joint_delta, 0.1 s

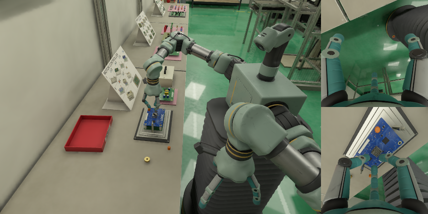R joints 107 43 -107 109 -109 96 36, 469 -209 137, 0 1 -100, -100 3 0, 26, tips 0 -21 147, 18 10 146, -19 10 146. L joints 148 77 -113 122 -119 147 -101, 299 397 311, 0 0 -100, 0 -100 0, 142, tips 0 82 147, 71 -41 147, -71 -41 147. Torso joints 358. Base. Camera 504 694 823, -7 -79 -61, -100 7 1

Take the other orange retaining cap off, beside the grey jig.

R508543471449496500384501t500500500i500500500m499500500 B500500500
